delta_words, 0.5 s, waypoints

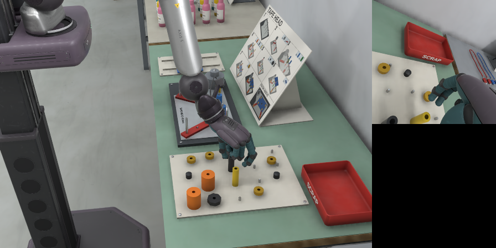R 109 753 909, 0 100 0, 89 0 -45, 44, tips 15 17 124, 24 76 125, 6 77 125, -10 40 66, -21 39 59. Base. Camera 845, -2 57 82, 100 3 0

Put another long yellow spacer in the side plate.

R down 8 near 8 cw 1t500500500i500500500m500501500r500500500l500500500 B500500500
